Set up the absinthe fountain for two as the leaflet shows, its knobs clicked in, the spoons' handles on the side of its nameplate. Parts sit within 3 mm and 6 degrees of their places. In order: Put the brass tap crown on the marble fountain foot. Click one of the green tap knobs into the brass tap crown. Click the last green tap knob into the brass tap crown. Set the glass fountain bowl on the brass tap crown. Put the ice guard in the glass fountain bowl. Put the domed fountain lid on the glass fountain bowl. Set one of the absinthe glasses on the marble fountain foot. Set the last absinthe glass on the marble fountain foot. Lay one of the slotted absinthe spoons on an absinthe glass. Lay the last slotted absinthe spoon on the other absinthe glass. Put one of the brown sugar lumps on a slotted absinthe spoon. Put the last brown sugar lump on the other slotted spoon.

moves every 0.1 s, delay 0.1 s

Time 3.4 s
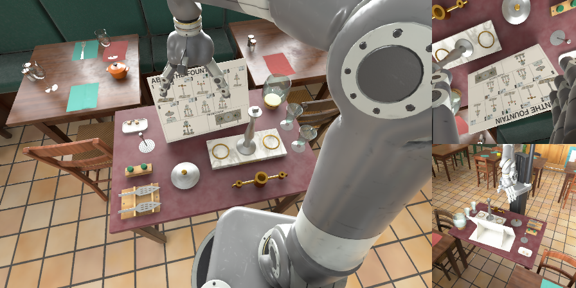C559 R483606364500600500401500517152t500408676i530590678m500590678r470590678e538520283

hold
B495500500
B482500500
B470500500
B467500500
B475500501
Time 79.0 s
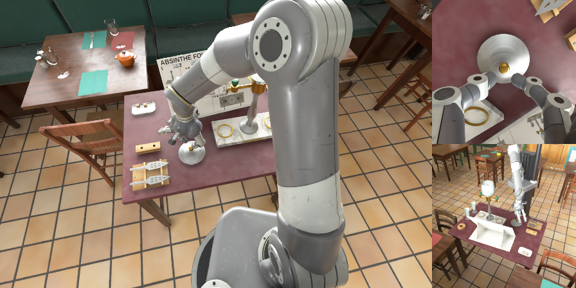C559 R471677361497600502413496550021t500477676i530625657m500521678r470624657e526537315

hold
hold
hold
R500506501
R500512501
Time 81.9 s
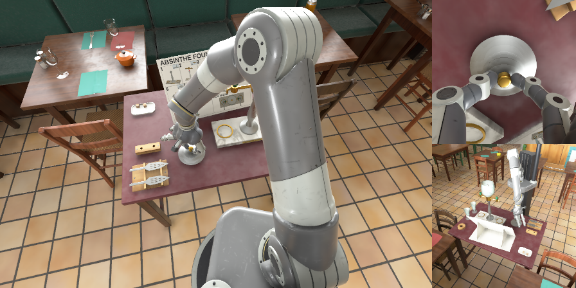C559 R471691361497600502413496550017t500479676i530624658m500519678r470623659e522544321

R500490500t500518492i500492506r500492506
R501479501t500519492i500492506m500472487r500492506
R504466502i500492506r500492506
R507456503i500492505r500492505
R510450504i500492505r500492505
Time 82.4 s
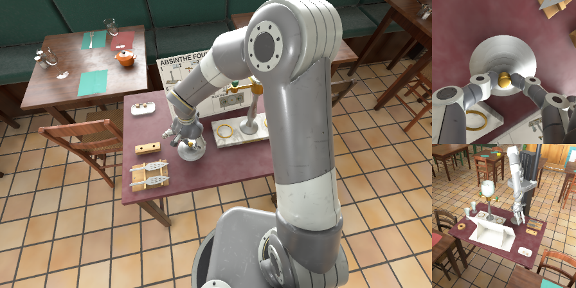C559 R472680362497600502413496550015t500480675i530612667m500519678r470612667e525540317

R512448505i500492505r500492505
R512447506i500492505r500492505
R512447507i500492504r500492504
R513447507i500493504r500495502
R514447507i500494503r500497501
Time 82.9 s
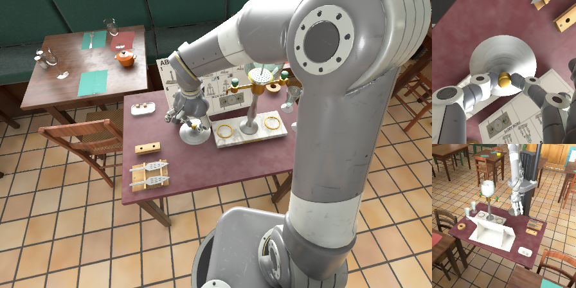C559 R479651365496600503413496550015t500480675i530599674m500519678r470599675e535528302

R514447507r500496501
R515447508
R515448508
R516448509499500499500
R517448509
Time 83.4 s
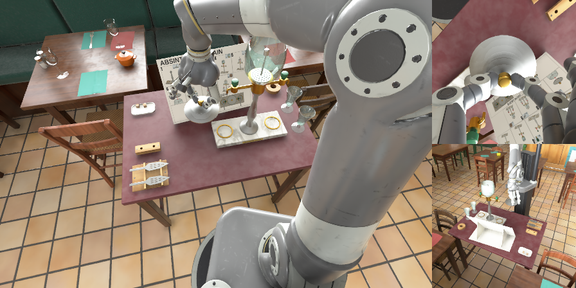C559 R487622369496600502413496550015t500480675i530595676m500519678r470594676e539522289

R518449509
R519450509
R520450511
R521450512
R523451512
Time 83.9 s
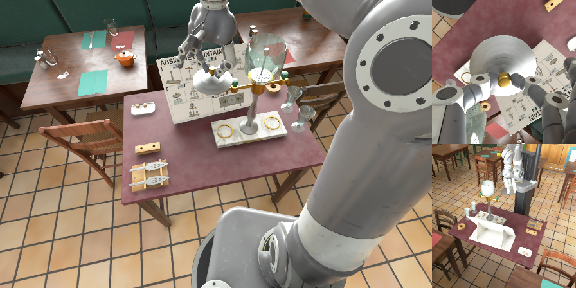C559 R497594374497600502413496550015t500480675i530595676m500519678r470594676e541520284

R525453512
R527454514
R531457516
R534461517
R539469519
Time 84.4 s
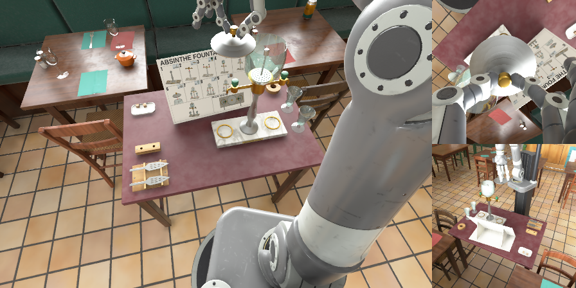C559 R512569382497600502413496550015t500480675i530595676m500519678r470594676e543521288

R542479522
R544497523
R541514521
R531524514
R520527509
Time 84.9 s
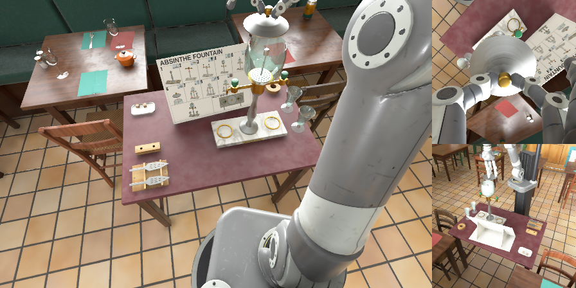C559 R534566393497600501413497550015t500480675i530595676m500519678r470594676e548526298

R509523504
R502517501
R499508499
hold
R500499500
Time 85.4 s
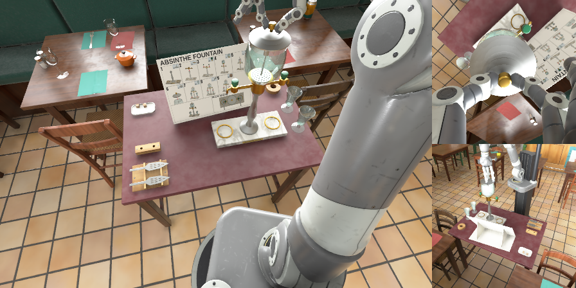C559 R537575395497600501413497550015t500480675i530595676m500519678r470594676e550525298

hold
R500500500
R501502499500500501500
R502504499501500502500
R502507499501500502500
R500509499
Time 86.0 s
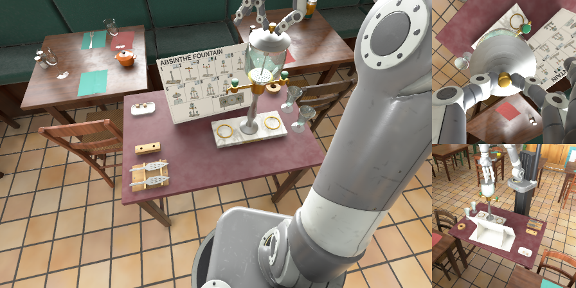C559 R538577395495600502413495550015t500480675i530595676m500519678r470594676e551525297

R500508500
R500505500
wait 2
R500501500t500509497m500485495
Rt500501500m500499500
Rt500498500m500501500
Rt500497500m500502500
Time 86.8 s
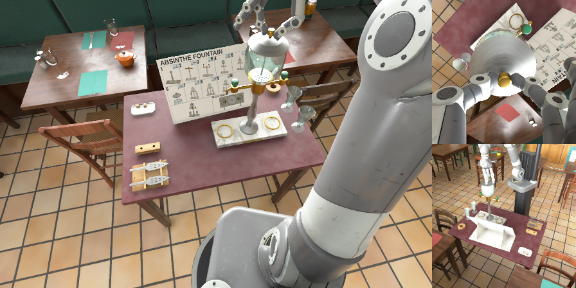C559 R538580395495600503413494550017t500480676i530595676m500520678r470594676e551524296

Rt500496500m500503500
Rt500491500i500508496m500508500r500509496
Ri500517491r500519490
Ri500523486m500505500r500518490
Ri500519487r500516490
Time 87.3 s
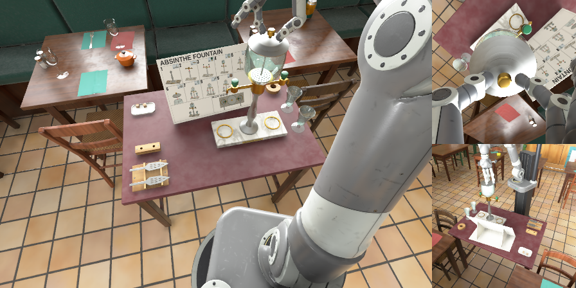C559 R538580395495600502413494550033t500471676i530607671m500528678r470606670e551524296

Ri500510492r500513491
R501496500i500506494r500511492
R501488500i500505496
R501484500
R500485499r500502498
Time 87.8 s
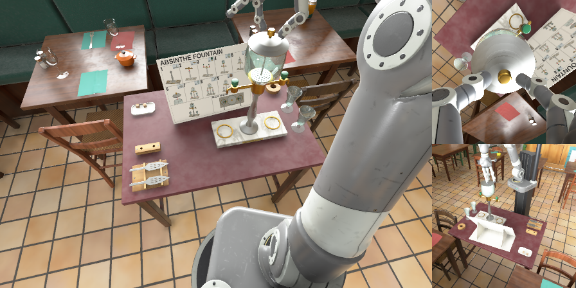C559 R538577395495600502413494550036t500469676i530623658m500528678r470623659e551525296

R500490499
R500496500
hold
R501500500r500503497
hold
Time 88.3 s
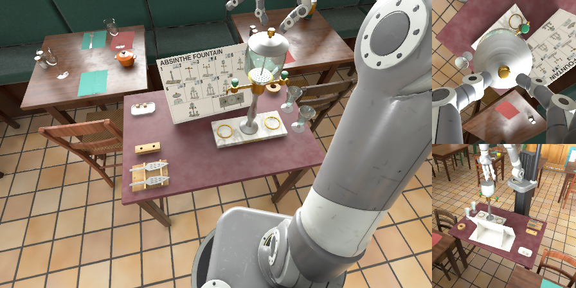C559 R538573395495600502413494550036t500469676i530624657m500528678r470623659e551525297

Rt500497501i500499501m500503501r500501499
Rt500484505i500491507m500518504r500494504
Rt500460506i500479515m500537505r500486511
Rt500445500i500472517m500552500r500478514
Rt500453496i500475514m500540497r500482511
Rm500524495r500488506
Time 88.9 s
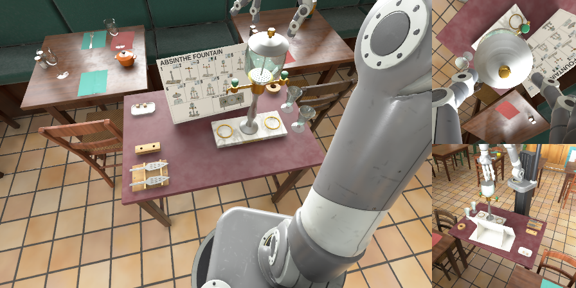C559 R538573395495600502413494550103t500437683i530606670m500563684r470608670e551525297

Rt500487495m500512496r500490504
Rt500494497
hold
R500496499t500506499i500491500m500492500r500490500
R502490498t500511500i500487500m500488500r500487500
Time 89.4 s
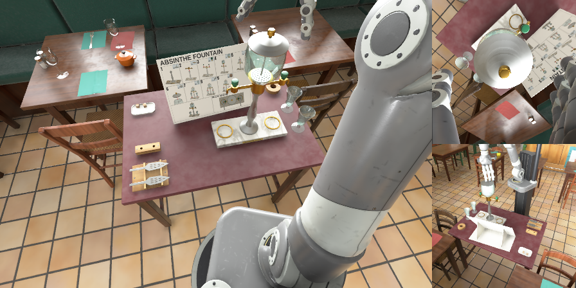C559 R538573395495600502413494550152t500408676i530591678m500590678r470591678e551525297

R508486493t500511500m500489500r500489500
R518485485500500499500t500509499i500490499m500490499r500490499
R529490478501500498500t500507500i500489500m500489500r500489500
R537496474502501498500t500507500i500488500m500489500r500489500
R542505474503501498500t500507500i500488500m500488500r500488500
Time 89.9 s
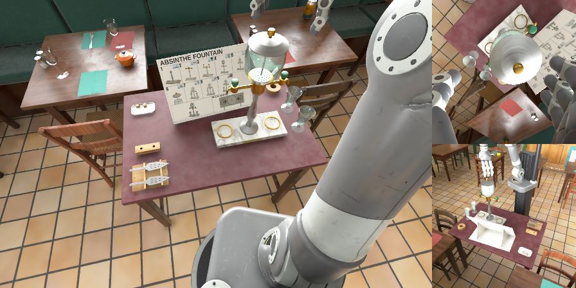C559 R546567389496600503413495550126t500423676i530573678m500572678r470573678e552522291

R543514478503500497500t500507499i500488500m500488500r500489500
R541522482503500496500t500507499i500490500m500495500r500490500
R538529486504500496500t500508500i500495500m500495500r500495500
R535534490505500496500t500509500i500497500m500497500r500496500
R532538494505501496500i500499500m500500499r500500499
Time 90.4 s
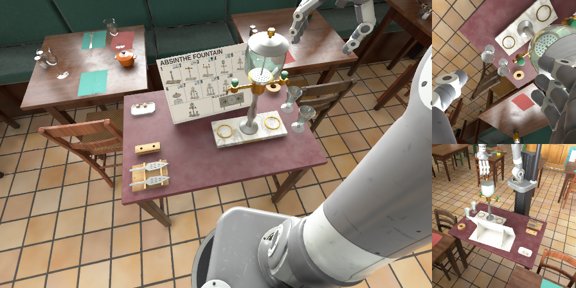C559 R569577378502599510413496550103t500432676i530557678m500559678r470557678e550517274

R528541497505501496500t500503500i500496500m500497500r500496500
R525544500506500495500t500502500i500499500m500499500r500499500
R520546502506500495500r500499500
R517547504506500496500t500510500i500496500m500495500r500496500
R515548506507500496500t500504500i500501500m500499500r500501500
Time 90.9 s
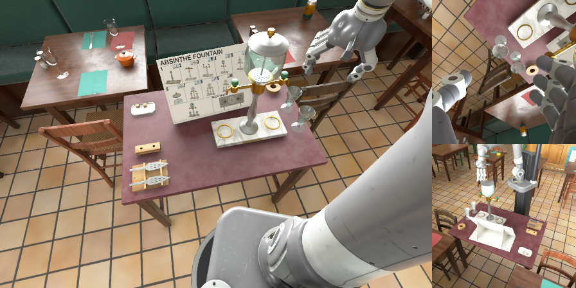C559 R584600377509598520413498550094t500438676i530555678m500556678r470555678e550517270

R513549507507500495500t500505500i500499500m500498500r500499500
R509549508506500495500t500499500i500502500m500502500r500502500
R506550510506500496500
R505550511506499496500
R504550511506499496500i500501500
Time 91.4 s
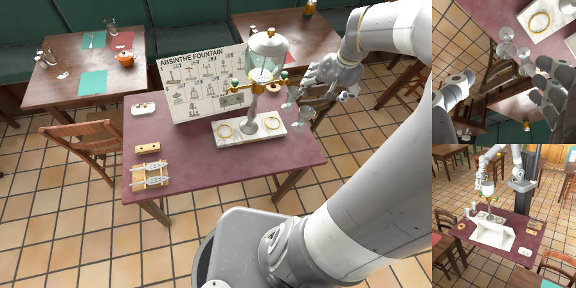C559 R591628381516594530414499550088t500443676i530554678m500555678r470554678e554518276

R501549512506500496500
R499548513506500496500
R499543513505499497500
R500536512504499498500
R501527511
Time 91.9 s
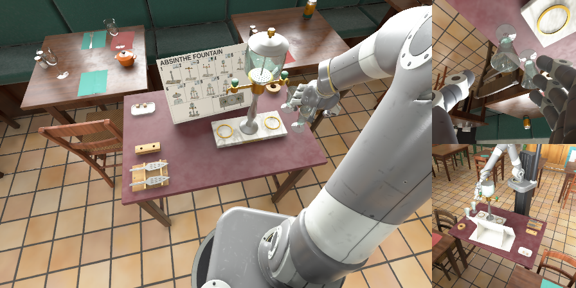C559 R593654388522589539413499550089t500442676i530555678m500555678r470555678e558524292

R501519509
R502511506
hold
hold
hold
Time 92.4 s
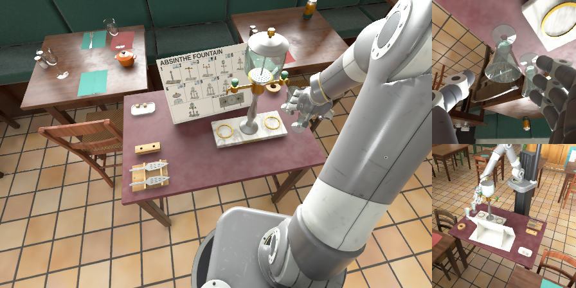C559 R594663392523588541413499549089t500442676i530555678m500555678r470555678e558528301

hold
R501506503
R503512506
R505518509
R506521510
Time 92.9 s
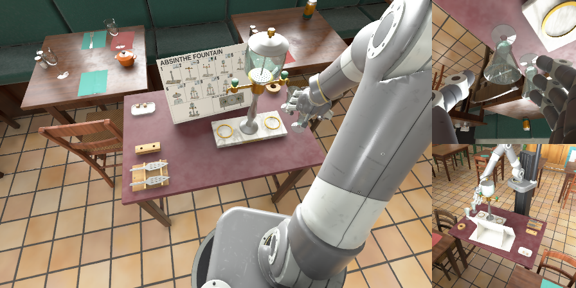C559 R594666393523588541413499549089t500442676i530555678m500555678r470555678e558529304

R505521510
R505519509
R504514506
R502509504
R501504502
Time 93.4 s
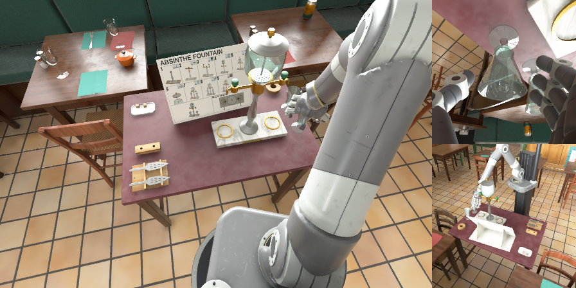C559 R597677398522589541413499549089t500442676i530555678m500555678r470555678e559536314

hold
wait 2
Rt500504500i500496500m500496500r500496500
Ri500495500m500495500r500495500
Rt500504500i500495500m500495500r500495500
Rt500504500i500495500m500495500r500495500
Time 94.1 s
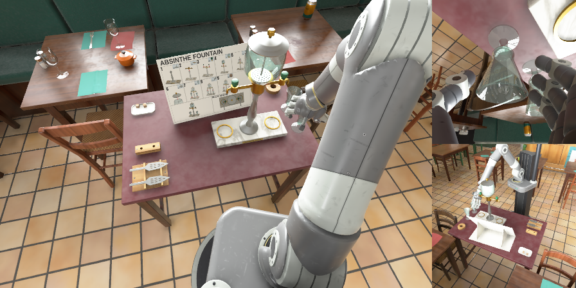C559 R597678398523588541413499549085t500445676i530552678m500553678r470552678e559537315

Rt500504500i500495500m500495500r500495500
Rt500505500i500495500m500495500r500495500
Rt500505500i500495500m500495500r500495500
Rt500505500i500495500m500495500r500495500
Rt500505500i500495500m500495500r500495500
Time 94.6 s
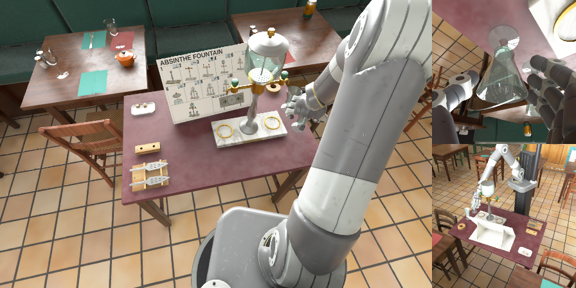C559 R597678398523588541413499549072t500450676i530545678m500546678r470545678e559537315

Rt500505500i500495500m500495500r500495500
Rt500505500i500495500m500495500r500495500
Rt500505500i500495500m500495500r500495500
Rt500505500i500495500m500495500r500495500
Rt500505500i500495500m500495500r500495500
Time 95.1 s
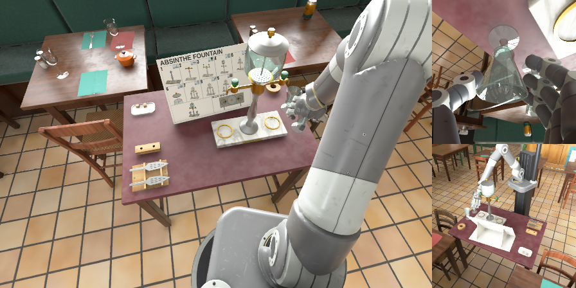C559 R597678398523588541413499549059t500457676i530538678m500539678r470538678e559537315

Rt500500499i500495500m500495500r500495500
Ri500495500m500500499r500495500
Ri500495500m500501500r500495500
Ri500495500m500501500r500495500
Ri500495500r500495500
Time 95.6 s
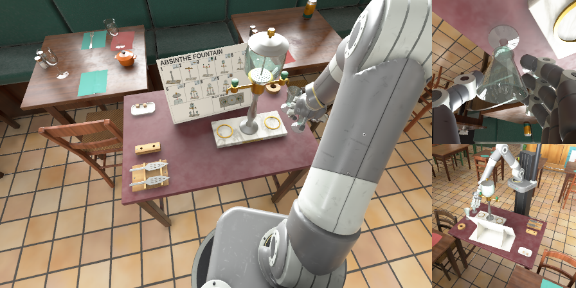C559 R597678398523588541413499549055t500457676i530532678m500536678r470532678e559537315

Ri500495500r500501500
Ri500495500r500501500
Ri500495500
Ri500495500
Rt500500501i500495500
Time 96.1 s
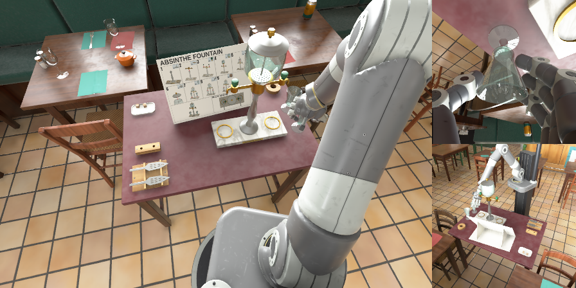C559 R597678398523588541413499549057t500457675i530524678m500537678r470531678e559537315

Ri500495500
Ri500495500
Ri500494500
Rt500505499i500498499m500498500r500497499
Rt500512498i500496498m500494499r500494499
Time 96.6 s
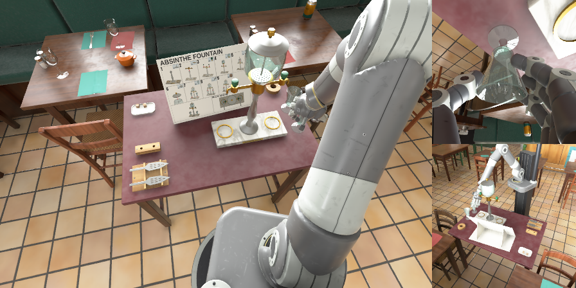C559 R597678398523588541413499549057t500456676i530517679m500537678r470531678e559537315

Rt500518496i500493497m500491499r500491498
R500498500t500518495i500491496m500492498r500491497
R500490500t500518496i500490496m500490498r500489497
R500481500
R499478499500498500500i500490497
R498478498500495500500
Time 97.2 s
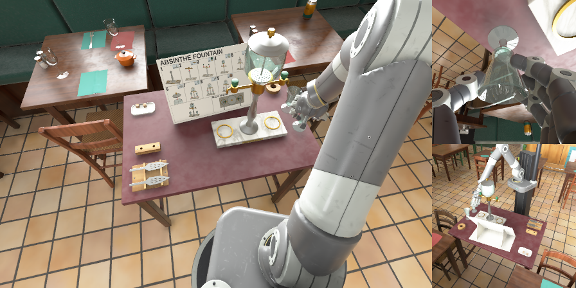C559 R597674398523588541413499549051t500460675i530517678m500535678r470529678e560535312

R495479496500490500500
R492480494500485500500
R489483492500482500500e526492471
R487485492500481501500e524494473
R484488494500481501500
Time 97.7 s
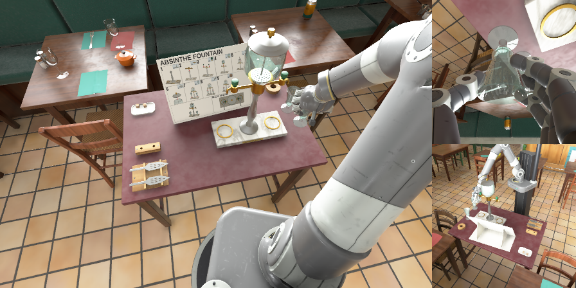C559 R593663396514588545404500530051t500460675i530517678m500535678r470529678e570529299

R482491494500481501500
R482495495500480501500
R481497497500480501500
R480499499501481501500
R479502500500481501500
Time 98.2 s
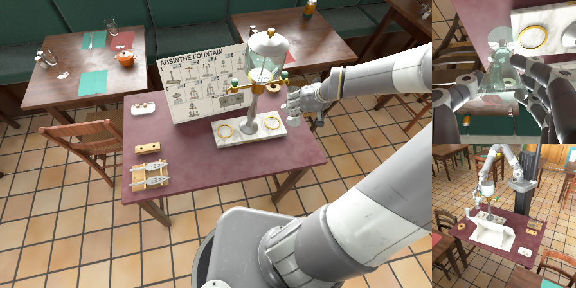C559 R584658393497588547400500493051t500460675i530517678m500535678r470529678e583530288

R479505501500480501500
R480507504500481501500
R482508507500483500500
R484510509500485500500
R487512511500490501500
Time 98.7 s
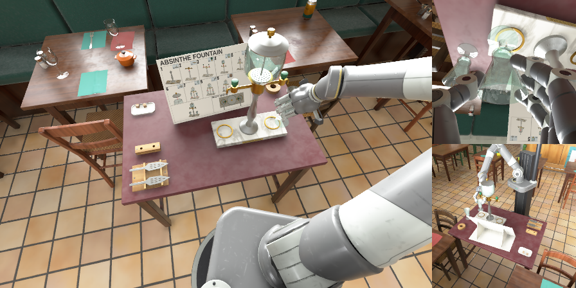C559 R572661394480588542409500458051t500460675i530517678m500535678r470529678e597538289

R490512511500496501500
R492511511500499500500
R493510510
R497505506
hold
